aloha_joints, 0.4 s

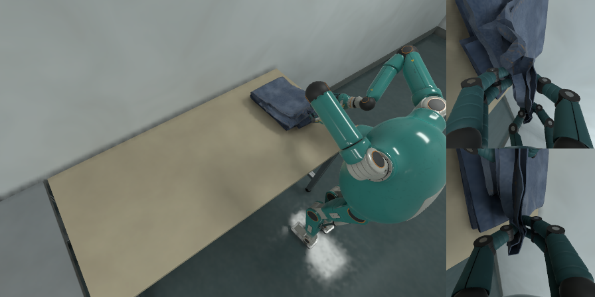R joints 102 62 -110 144 15 -83 120, 451 -143 159, 83 9 -55, 55 3 83, 0, tips 0 -9 146, 12 7 147, -12 7 147. L joints 122 25 -120 129 -158 79 140, 447 -35 149, 82 -27 -50, 48 -15 87, 31, tips 0 25 145, 12 -25 147, -12 -22 147. Torso joints 471. Base. Camera -20 960 1195, 43 -35 -83, -59 -81 3
[2.128, 0.433, -2.090, 2.244, -2.756, 1.380, 2.439, 0.25, 0.000, 0.025, 0.145, 0.012, -0.025, 0.147, -0.012, -0.022, 0.147, 1.782, 1.076, -1.913, 2.517, 0.257, -1.440, 2.097, 0.00, 0.000, -0.009, 0.146, 0.012, 0.007, 0.147, -0.012, 0.007, 0.147, 0.471, 0.000, 0.000, 0.000]

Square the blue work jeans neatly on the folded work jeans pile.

[2.134, 0.444, -2.087, 2.259, -2.753, 1.383, 2.437, 0.13, 0.000, 0.017, 0.145, 0.012, -0.015, 0.147, -0.012, -0.014, 0.147, 1.782, 1.076, -1.912, 2.518, 0.257, -1.441, 2.097, 0.00, 0.000, 0.023, 0.125, 0.012, -0.019, 0.132, -0.012, -0.018, 0.132, 0.471, 0.000, 0.000, 0.000]
